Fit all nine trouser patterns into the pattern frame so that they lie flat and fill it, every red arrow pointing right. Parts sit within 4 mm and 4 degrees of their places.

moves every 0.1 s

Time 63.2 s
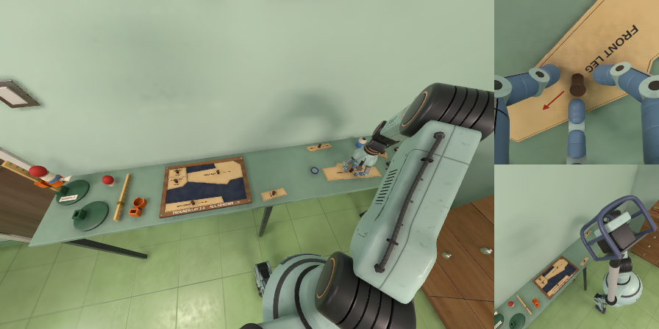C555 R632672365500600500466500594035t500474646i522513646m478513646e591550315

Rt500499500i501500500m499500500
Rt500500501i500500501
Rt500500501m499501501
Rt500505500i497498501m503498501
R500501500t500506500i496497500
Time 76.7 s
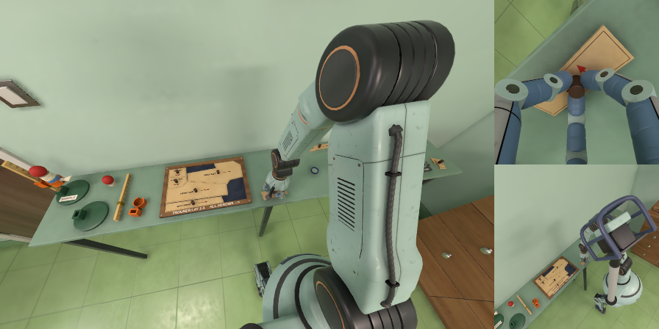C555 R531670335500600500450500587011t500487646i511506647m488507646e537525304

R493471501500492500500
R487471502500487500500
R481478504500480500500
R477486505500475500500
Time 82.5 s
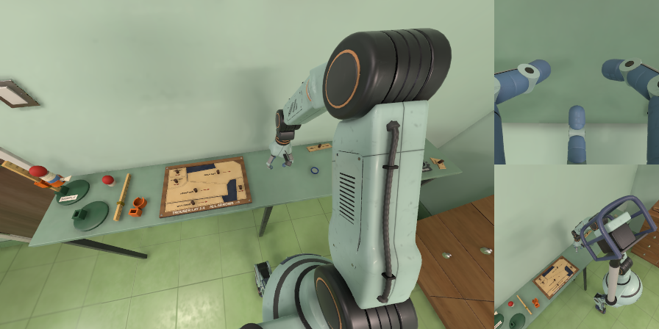C555 R538656368499600500407499537055t500465646i530517647m469518647e542528309

R555500532500527499500
R555500532500527499500
R554500532500527499500
R554501532500527499500
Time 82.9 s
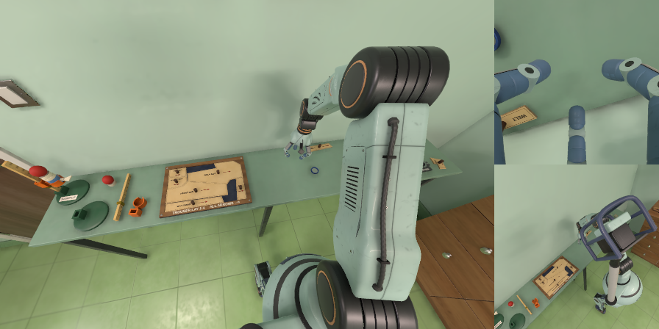C555 R562656382500600499430500571055t500464646i530517647m469518647e553535316

R554501532501527499500
R555500532501527500500
R554500531501527500500
R548500528500524499500
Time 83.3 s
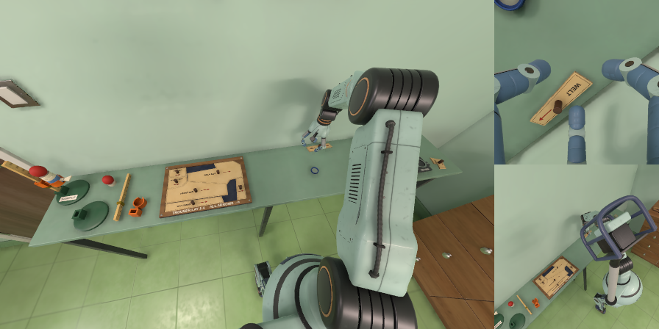C555 R586656395499600500464500593055t500464646i530517647m469518647e564546323

R541500524500520499500
R529501517501514500500
R517501510501509500500
R508500505
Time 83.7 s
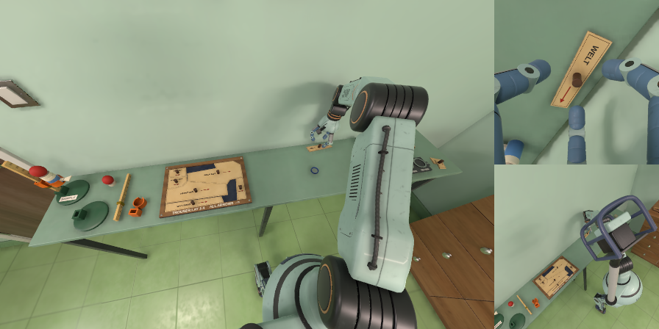C555 R597656401499600500483500599055t500464646i530517647m469518647e571555327

hold
hold
hold
hold
R503502504t500504500i495497500m504497500
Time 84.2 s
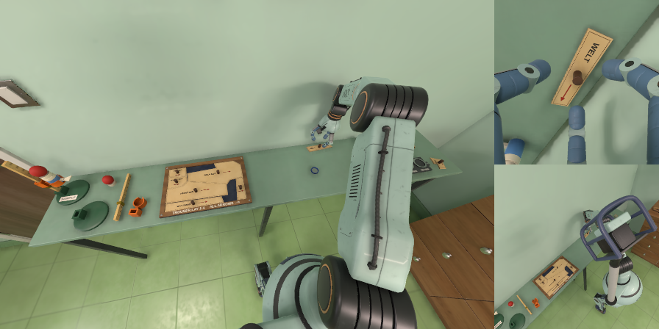C555 R597656401500600500483500598054t500465646i530517647m469518647e572555327

R508506508
R512512511t500504500m504497500
R514516513i499500500m501500500
R509520509t500503499i495497498m505497498
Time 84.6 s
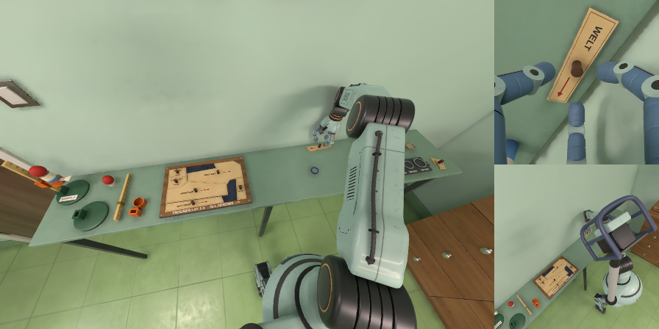C555 R603662406500600500483500598045t500469646i526515647m474515647e575564330

R504523504t500502500i499500500m502499500
R501521501t500502500i496498499m504498499
R500518500t500502501i499499501m502499501
R500513500t500500501i499499500m501500500
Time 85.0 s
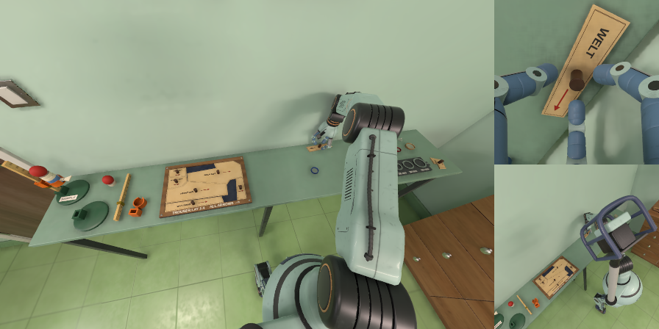C555 R603670406500600500483500598038t500472646i523513646m477513646e576570332

R500508500t500503499i495497498m504498499
R500503500t500502500i498499500m501499500
Rt500504499i495497499m504497499
Rt500501500i500500501m500499500
Ri503502501m498501501
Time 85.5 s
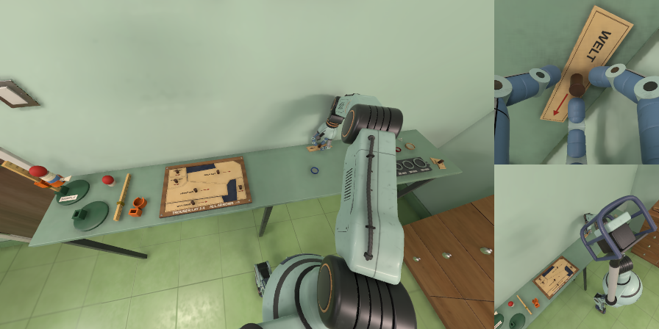C555 R603672406500600500483500598031t500475646i519511646m480511645e576572333

Rt500503501i498499501m502499501
R500501500
Rt500504500m504498500
R500501500t500505500i495497500m504498500
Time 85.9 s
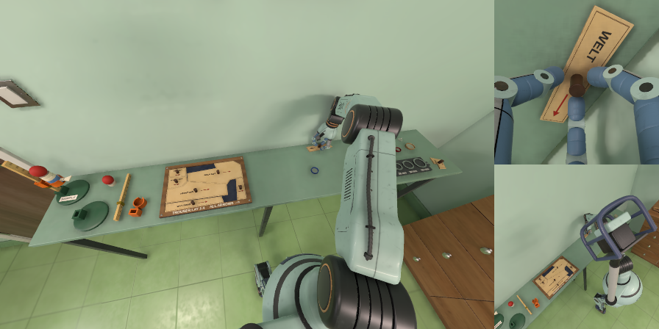C555 R603672406500600500483500598025t500479647i517510647m482510646e576572333

R500501500t500505500m504498500
Rt500505500i495497500m504498500
Rt500505500i495497500m504498500
Rt500505500i495497500m504498500
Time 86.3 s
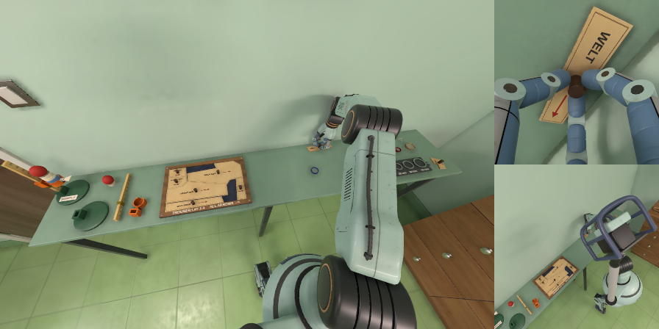C555 R603672406500600500483500598013t500485647i512507647m486508647e576572333

R500501500t500505500i495497500m504498500
Rt500501499i498499498m501499499
R500500500t500504498i494496496m506497497
R500497500
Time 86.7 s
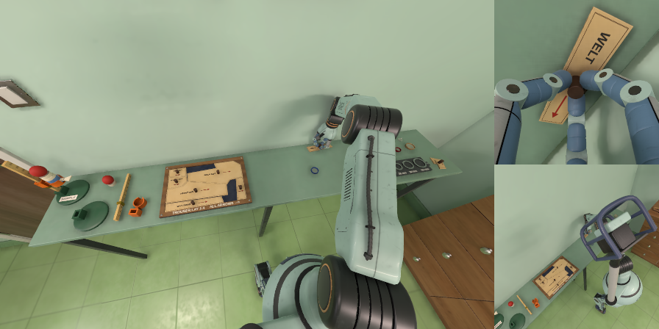C555 R603672406500600500483500598011t500486647i511506647m487507647e576572333

R500491500t500504498i494497497m505497497
R498481499
R494473499
R483469497
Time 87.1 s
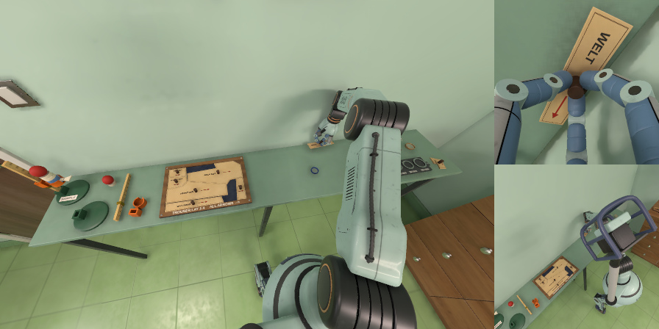C555 R601663406500600501483499598011t500486646i511506647m487507646e575567331

R471471493
R458478490
R448487488499501500500
R442494487
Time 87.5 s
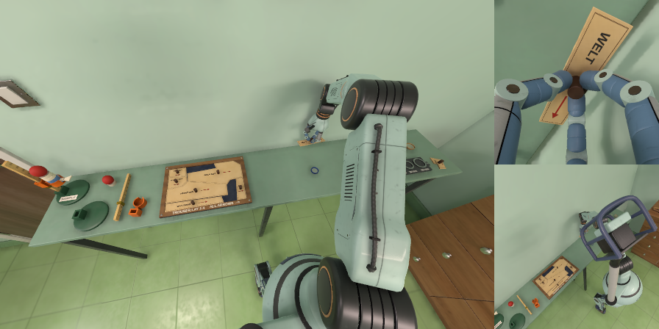C555 R582655402500600500483500599011t500486646i511506647m487507646e565553327

R440498486
R440499486
R440499486
R440500486
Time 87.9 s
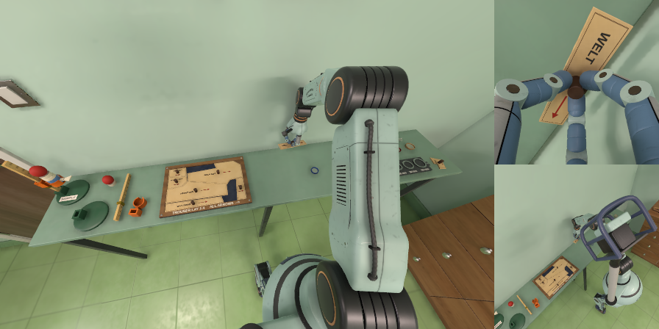C555 R559655397501600500483500599011t500486646i511506647m487507646e552545324

R440500486
R440500486500501501500
R440500486
R441500486
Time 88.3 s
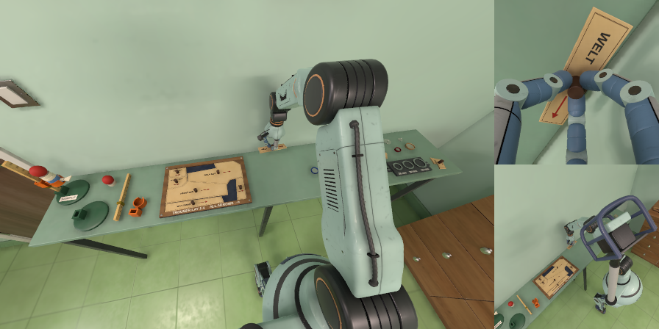C555 R529655390500600500484500599011t500486646i511506647m487507646e540542321

R441500487
R441500487
R440500486
R440500486
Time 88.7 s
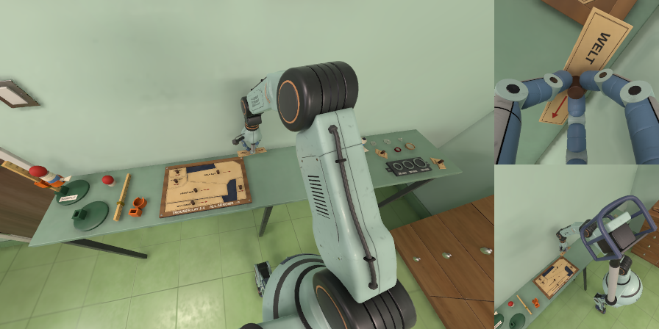C555 R502655385500600501484500599011t500486646i511506647m487507646e527542318

R441500486499501500500
R440500486
R440500487
R441500486500500501500
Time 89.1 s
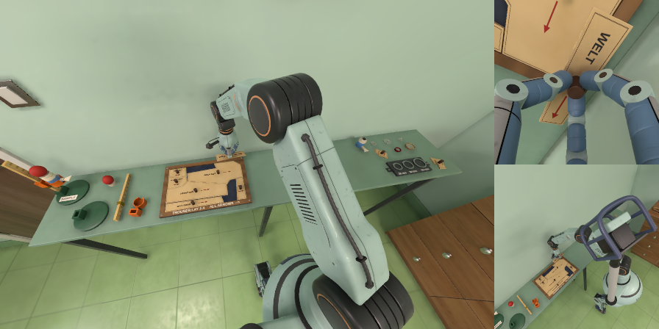C555 R480655380501600500485500599011t500486646i511506647m487507646e514546316

R441500486
R440501486
R442504487
R449510489
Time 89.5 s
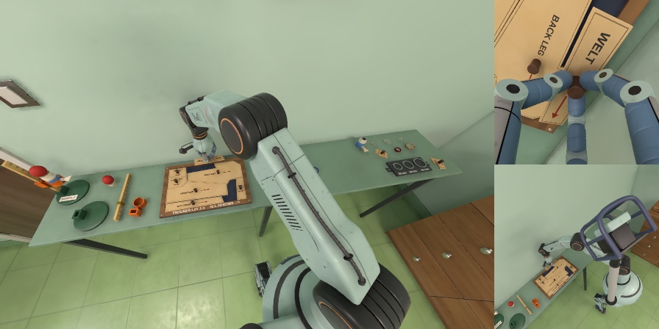C555 R451656374501600500485500599011t500486646i511506647m487507646e501554313

R458516491
R472521494
R484522496
R494516498
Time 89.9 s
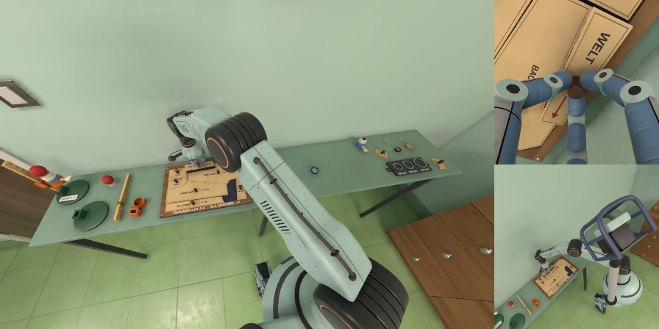C555 R440664371500600500485500599011t500486646i511506647m487507646e493565313

R498510500
hold
hold
R501500500500501500500
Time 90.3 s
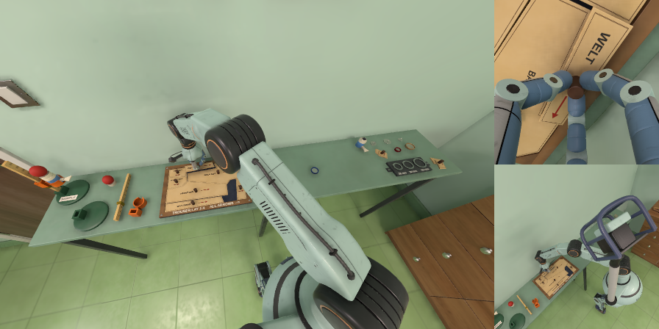C555 R440667371500600500486500599011t500486646i511506647m487507646e493566313

hold
hold
R500502502
R501505504499500500500
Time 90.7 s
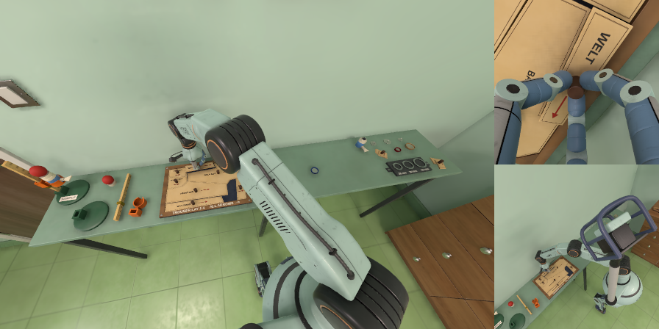C555 R440667372500600500486500599011t500486646i511506647m487507646e493567314

R501506503
R500506501
R500506500
R500506500
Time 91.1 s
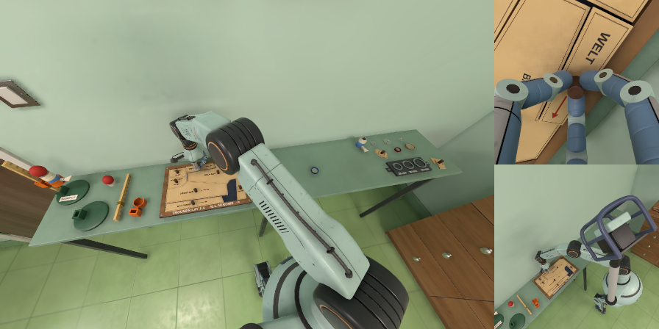C555 R440670372500600499486501599011t500486646i511506647m487507646e492569315

R500505500
R500504500
R500502500
hold
R500501500
hold
Rt500503499i496498498m503498499
Rt500501500i499499500m501499500
Rt500499500i501501500m499501500
Rt500497500i503502500m497502500
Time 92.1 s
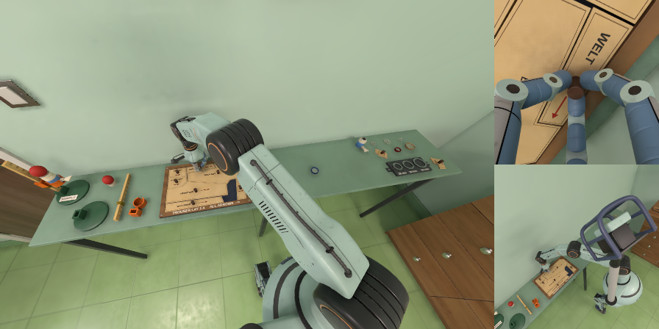C555 R440671372500600499486501599012t500486647i511506647m487508647e492570315

Rt500495500i504503500m496503500
Rt500493500i508505500m494503500
Rt500495500i508505500m497502500
Rt500498500
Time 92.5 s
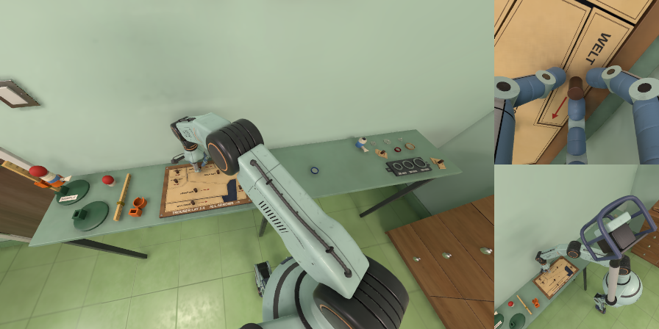C555 R440671372500600499486501599026t500479647i518510646m482511646e492570315

R500499500i502501500
R500496500i499499500
R501491500501500500500t500493500i504502500m494503500
R503482500t500486500i511506500m488507500
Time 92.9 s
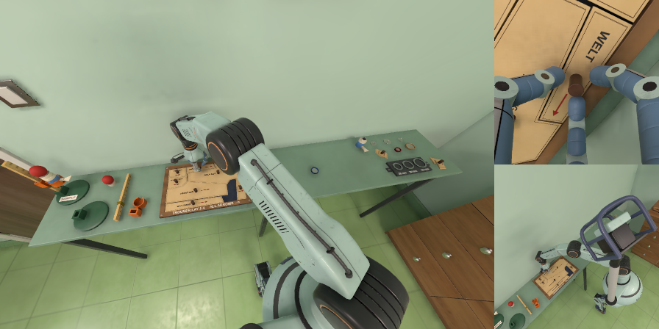C555 R440670372500600499486501599027t500479647i519511646m482511646e492569314

R506474500
R517472500500497500500
R530475501500495500500
R544482501500493500500
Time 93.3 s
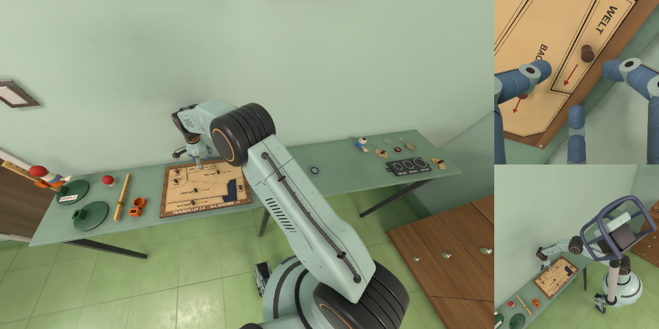C555 R448659373500600500483500598053t500465647i530517647m470517646e498557313

R554490501500492500500
R559496502500491500500
R561499502500491499500
R561500501500491499500
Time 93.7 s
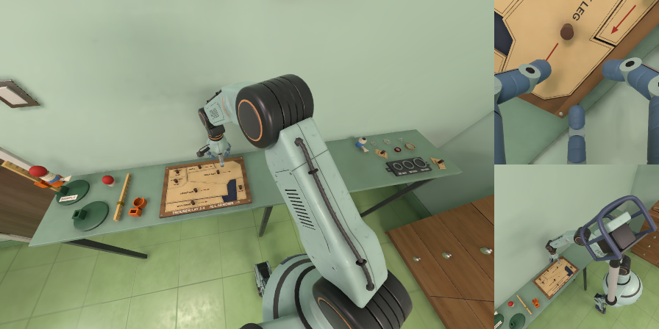C555 R472656373499600501470499595054t500465647i530518647m470518646e511544312

R560500501500490499500
R561500502500490499500
R562500502499491499500
R562500501499491499500
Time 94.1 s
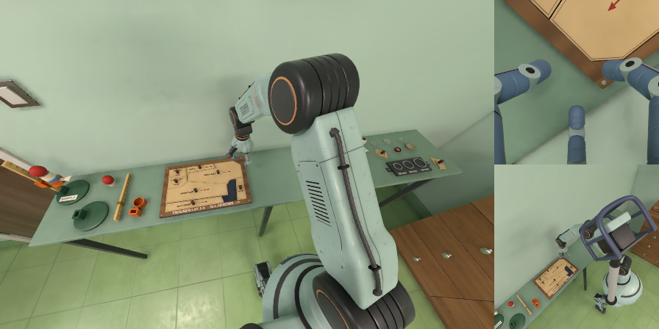C555 R499656373499600500456499590054t500465647i530518647m470518646e524536312

R561500501500491499500
R560500501500490499500
R560500502500490499500
R560500502500491500500
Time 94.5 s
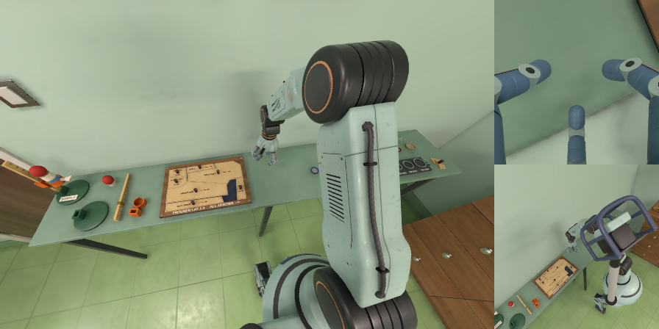C555 R526656373500600500444500583054t500465647i530518647m470518646e537532312

R561500501500491500500
R562500502500490499500
R560500501500490499500
R560500501500491499500
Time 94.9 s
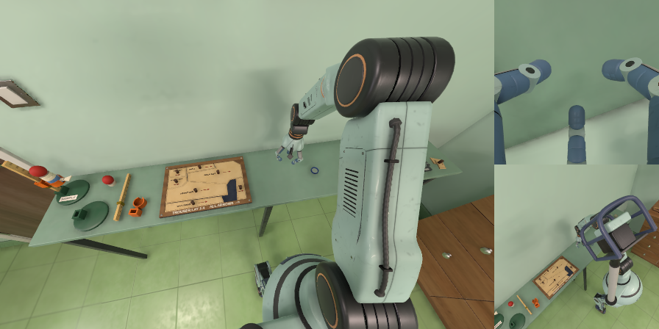C555 R552656373499600500432499573054t500465647i530518647m470518646e549531312

R560500502500491499500
R560501502500491499500
R561501502500490499500
R561500501500490499500
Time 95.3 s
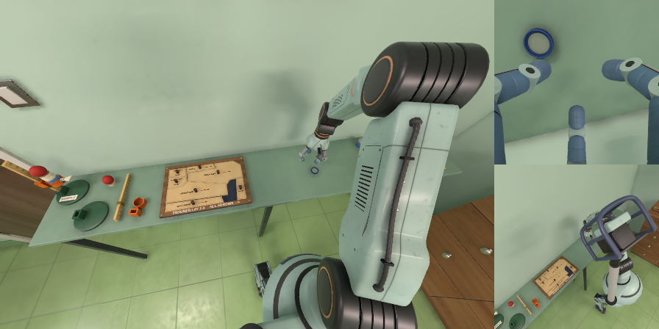C555 R579656374499600500423500563054t500465647i530518647m470518646e562533313

R560499501501491499500
R553500501501492499500
R545501501500493499500
R531501501500495499500
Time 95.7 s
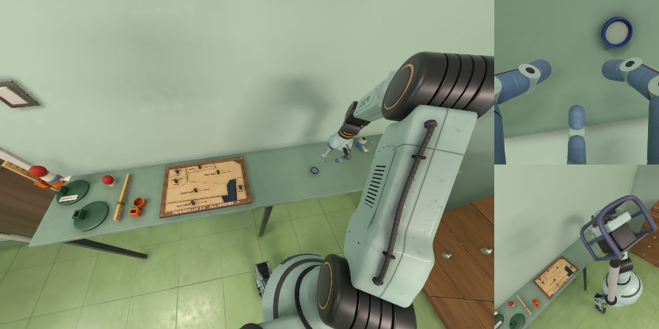C555 R602656374500600500415499553054t500465647i530518647m470518646e573537314

R519500501500497499500
R509500500
R503500500500500500500
hold
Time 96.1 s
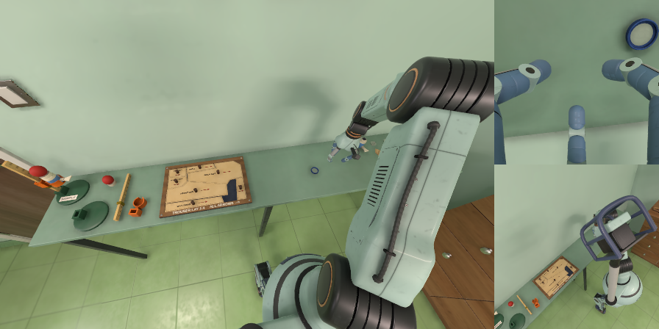C555 R608656374500600500414500551054t500465647i530518647m470518646e576539314

hold
hold
B500498500
B500495500
B500491500
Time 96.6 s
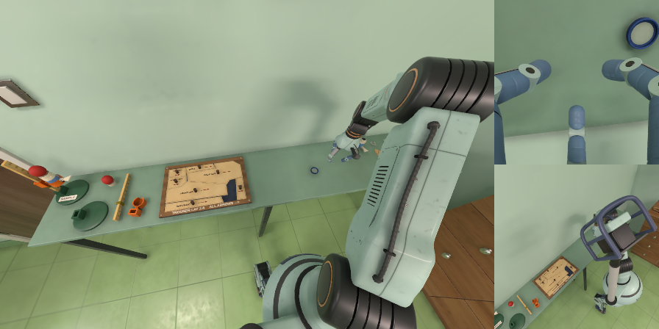C555 R608656374500600500414500551054t500465647i530518647m470518646e576538314

B500486500
B500482500
B500479500
B501476501
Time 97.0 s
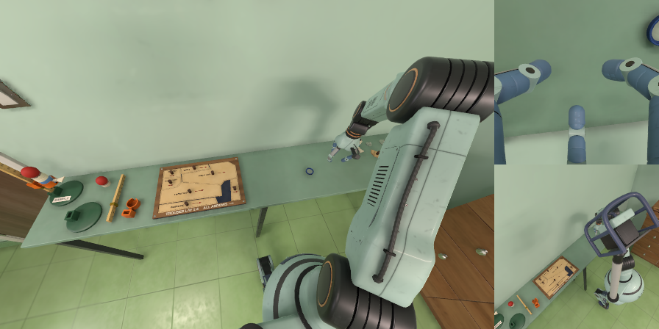C555 R608656374500600500414500551054t500465647i530518647m470518646e577539314

R500500500 B501473501
B500471500
B500468500
B500466501
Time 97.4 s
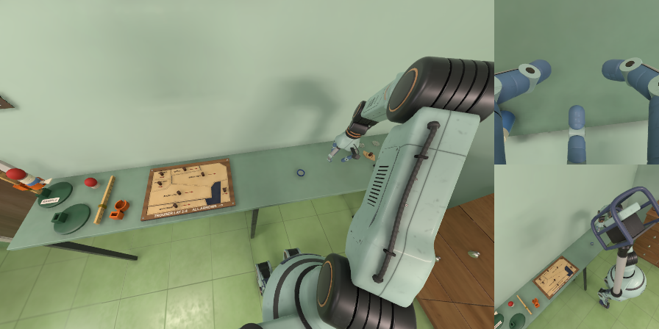C555 R608656374500600500414500551054t500465647i530518647m470518646e576538314

B501464501
B501463500
B501463500
B500462500
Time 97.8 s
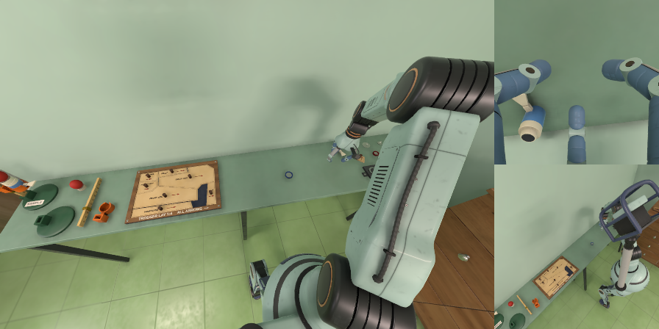C555 R607656374500600500414500551054t500465647i530518647m470518646e576538314

B500462501
B500462501
B501463501
B501464500
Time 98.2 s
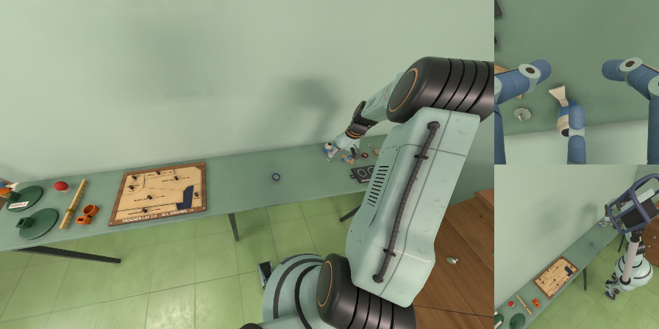C555 R607656374500600500414500551054t500465647i530518647m470518646e576539314

B500466500
B500467500
B500470501
B501472501
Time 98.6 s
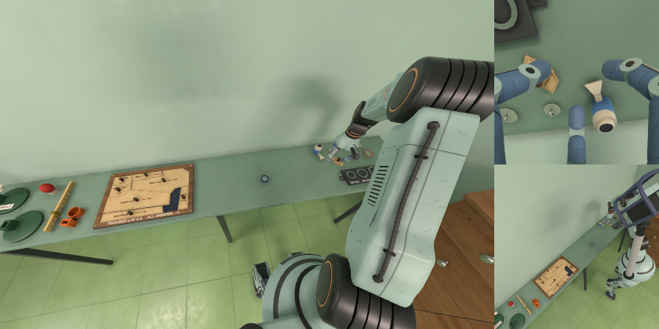C555 R607656374500600500414500551054t500465647i530518647m470518646e575539314

B501476500
B500479500
B500482500
B500486500
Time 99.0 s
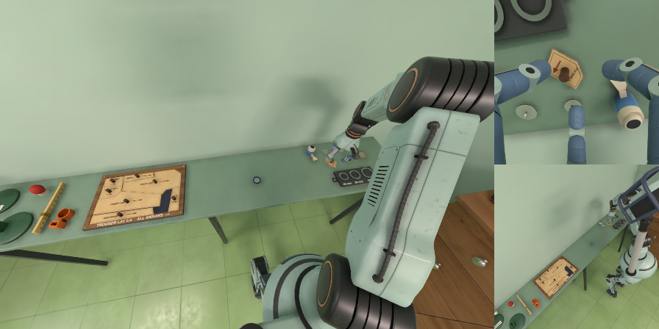C555 R607656374500600500414500551054t500465647i530518647m470518646e576539314

B500490500
B500494500
hold
hold
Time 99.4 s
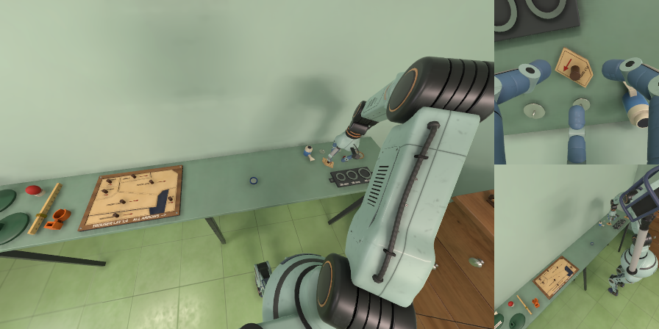C555 R607656374500600500414500551054t500465647i530518647m470518646e575539314

hold
R500502505t500505500i496498500m504498500
R501506511
R502512513t500505500i496498500m504498500
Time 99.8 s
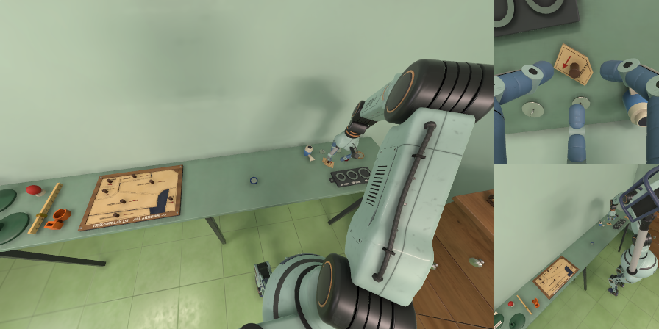C555 R608657375500600500414500551050t500467647i529517647m471517646e576540316

R502516513m502499500
R501520508t500505499i494497499m505497499
R500523503t500502500i498499500m502499500
R499522500t500499500m500499500
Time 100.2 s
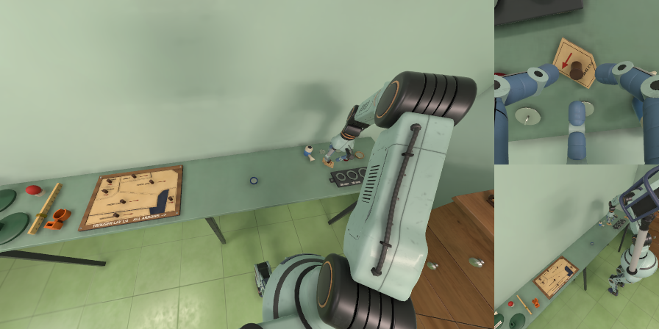C555 R608666379500600500414500551039t500473646i524514646m476514646e578547320

R499518500t500499500
R500513499t500504499i496497499m504498499
R500508500t500503500i498499500m502499500
R500504500t500502499i496498499m503498499
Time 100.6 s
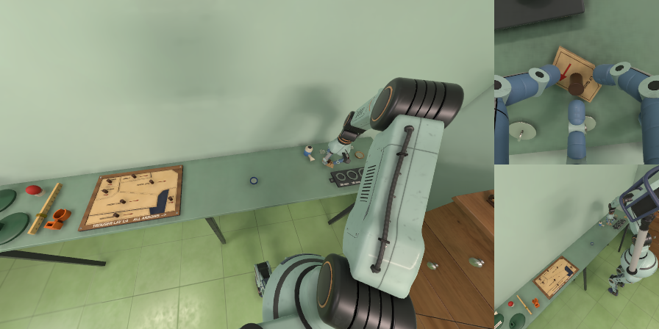C555 R608672379500600500414500551035t500475646i522513646m478513646e579551322

Rt500499501i501500501m499501501
Rt500502499i497498499m503498499
Rt500503499i496498499m504498499
Rt500504501i497498501m503498501
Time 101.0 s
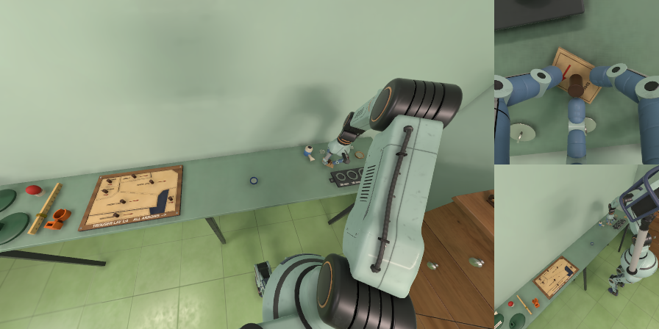C555 R608672380500600500414500551029t500477645i519511645m480511645e579551322

Rt500502501i498499501m502499501
R501501500t500503501i497498501m502499501
Rt500505500i496497500m504498500
R500500500500501500500i496497500m504498500
